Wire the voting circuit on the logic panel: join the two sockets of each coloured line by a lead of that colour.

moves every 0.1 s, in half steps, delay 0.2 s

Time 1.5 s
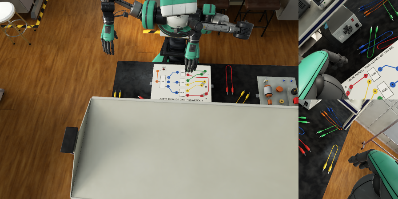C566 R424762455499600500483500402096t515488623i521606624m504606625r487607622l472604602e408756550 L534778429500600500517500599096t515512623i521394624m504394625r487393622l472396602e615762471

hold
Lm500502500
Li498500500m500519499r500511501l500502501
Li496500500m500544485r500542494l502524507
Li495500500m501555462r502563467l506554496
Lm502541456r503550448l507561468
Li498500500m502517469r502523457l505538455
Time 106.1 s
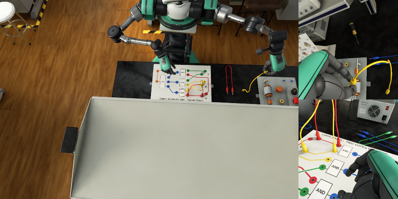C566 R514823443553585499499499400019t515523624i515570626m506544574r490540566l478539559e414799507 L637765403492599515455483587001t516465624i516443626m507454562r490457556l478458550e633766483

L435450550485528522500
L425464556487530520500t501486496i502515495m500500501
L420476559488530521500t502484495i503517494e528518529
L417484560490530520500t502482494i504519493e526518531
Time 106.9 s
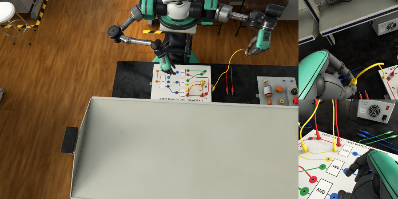C566 R514823443553585499499500400019t515523624i515570626m506544574r490540566l478539559e414799507 L608748424467594504497494600000t515464624i518443626m507454563r490457556l478458550e640768491

L396492545496508505500
L394492541499504502500
L393492538500502500500
L397492536500502500500e474484469
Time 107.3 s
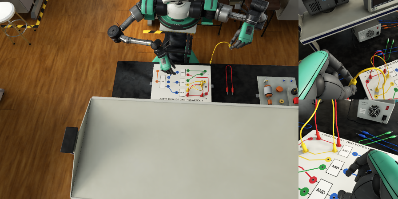C566 R514823443553585499499499400019t515523624i515570626m506544574r490540566l478539559e414799507 L587746433463593504506498600000t515464624i516443626m507454563r490457556l478458550e641769492

L404498534497502500500e475482473
L417506531e476484476
L445526521
L474546510
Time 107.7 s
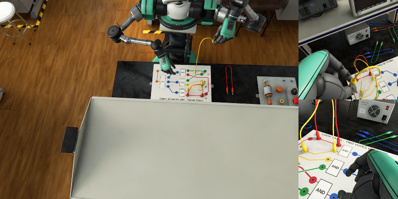C566 R514823443553585499499500400019t515523624i515570626m506544574r490540566l478539559e414799507 L566745440463593503507500600000t515464624i516443626m507454563r490457556l478458550e635766485

L495548503
L502538501t503479492i504522491
L502520501500502500500t502486495i503515494m500500499
Lt502489496i502512496
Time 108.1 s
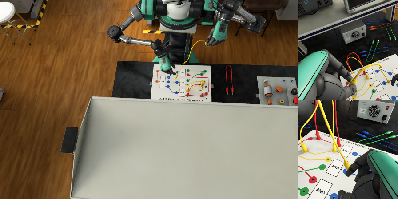C566 R514823443553585499499500400019t515523624i515570626m506544574r490540566l478539559e414799507 L561753442463593503507500600000t515464624i516443626m507454563r490457556l478458550e636768486

hold
hold
hold
hold
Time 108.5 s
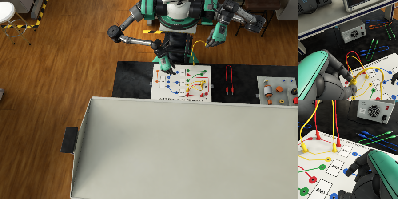C566 R514823443553585499499499400019t515523624i515570626m506544574r490540566l478539559e414799507 L560755443463593503508500600001t516464624i516443626m507454562r490457556l478458550e637769487

hold
hold
hold
hold
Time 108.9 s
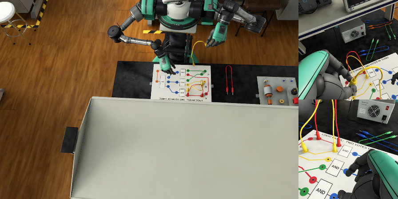C566 R514823443553585499499499400019t515523624i515570626m506544574r490540566l478539559e414799507 L561755443463593503508500600001t516464624i516443626m507454562r490457556l478458550e637769487

hold
hold
hold
hold
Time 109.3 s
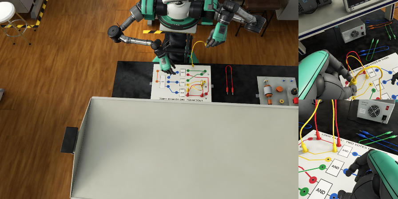C566 R514823443553585499499499400019t515523624i515570626m506544574r490540566l478539559e414799507 L561755443463593503508500600001t516464624i516443626m507454562r490457556l478458550e637769487

hold
hold
hold
hold
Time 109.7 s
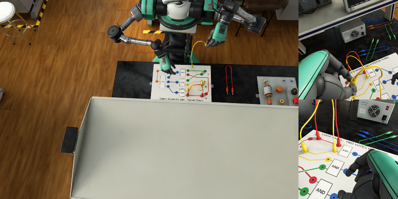C566 R514823443553585499499499400019t515523624i515570626m506544574r490540566l478539559e414799507 L561755443463593503508500600001t516464624i516443626m507454562r490457556l478458550e637769487

R509502505501498498500
R521504512504500495500 Lt500488497
R536508518505500494500
R548512523506500492500e522512479
R560516527509500489500e531516474
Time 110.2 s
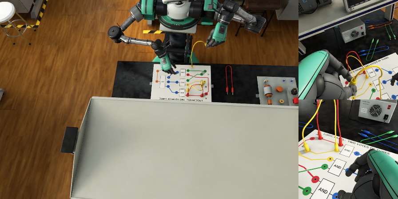C566 R516823444555584500499501400019t515523624i515570626m506544574r490540566l478539559e415800506 L561755443463593503508500600001t516465624i516443626m507454562r490457556l478458550e637769487

R569516532511500489500
R569518532511500489500
R565514528509500489500
R555508521
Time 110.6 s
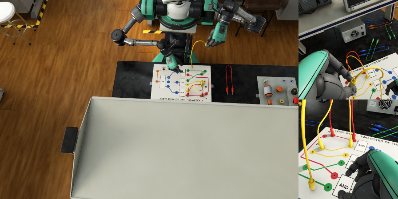C566 R528826449560580505500507400019t515523624i515570626m506544574r490540566l478539559e421804501 L561755443463593503508500600001t515464625i516443626m507454562r490457556l478458550e637769487

R549502513502500497500
R539498505
R530496501
R516496500
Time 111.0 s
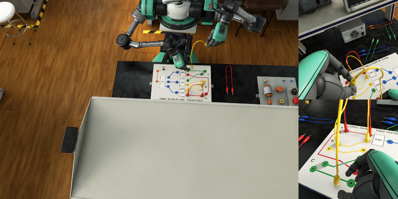C566 R540828454564576509500511401019t515523624i515570626m506544574r490540566l478539559e429809496 L561755443463593503508500600001t515464625i516443626m507454562r490457556l478458550e637769487

hold
hold
hold
hold
R501500498t500505500i500495500 Lt502488496
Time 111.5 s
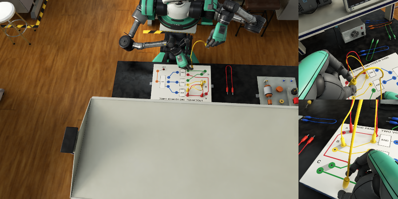C566 R544828454564576509500512401019t515523624i515570626m506544574r490540566l478539559e433809494 L561755443463593503508500600001t515464625i516443626m507454562r490457556l478458550e637769487

R500500497
R500500497i500495500
Rt500504500i500494500
Ri500495500
Rt500504500i500494500
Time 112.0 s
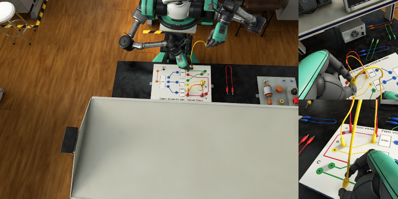C566 R544828453564576509500512401012t515528624i516566626m506544574r490540566l478539559e433809494 L561755443463593503508500600001t515464625i516443626m507454562r490457556l478458550e637769487

Rt500504500i501494500
Rt500504500i501494500
Rt500504500i501494500
Rt500503499i500495498
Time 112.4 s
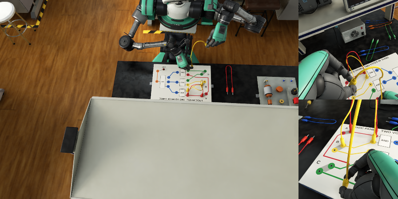C566 R544828453564576509500512401005t515532624i516559626m506544574r490540566l478539559e433809494 L561755443463593503508500600001t515464625i516443626m507454562r490457556l478458550e637769487

Rt501510496i502489495m500500498r500500498l501500498
Rt502517494i503484493m501500497r500500497
Rl501501497
Ri502484494m500500497r500500497
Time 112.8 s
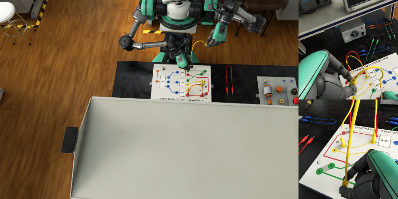C566 R544828453564576509500512401003t515533624i516556626m506544573r490540565l478539559e433809494 L561755443463593503508500600001t515464625i516443626m507454562r490457556l478458550e637769487

Rm500500497r500500497l501500498
Ri501484493m500500497r500500497l500500498
R500498500m500500497r500500497l500500498 L501500498
R500492500e498490496 L507508488
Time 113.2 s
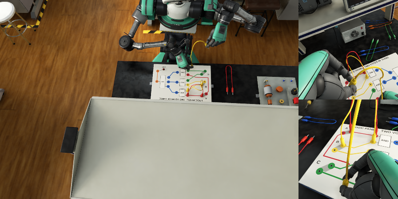C566 R544828453564576509500512401001t515534624i517556626m506544569r490540562l479540556e433809494 L561755443463593503508500600001t515464625i516443626m507454562r490457556l478458550e637769487

R500484500m500500497r500501497l500501498 L517520472500500503500
R500474500500502500500 L529536454502502504500
R500468500m500500497l500501498 L540548440501504506500
R495472493498508499500 L549560424501506508500
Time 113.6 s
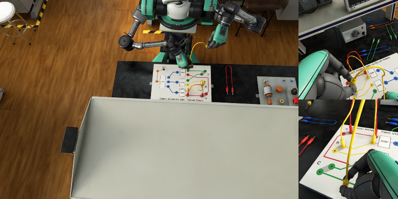C566 R544827453564576509500512401001t515534624i516555625m506544566r490540559l479540554e433808493 L562757440463593503508500600001t515464625i516443626m507454562r490457556l478458550e638771488

R490478490497514498500m500501498r499501499l500501499 L557570415501510511500t502486495i502514495m500500501
R487488484495520496500 L558578413504516518500t502484494i503517494
R486496482494524495500 L557582415503522525500t502481493i503519492
R485502480494526495500t502517494r500502499 L551580426505526529500t503480492i504521491e503520505
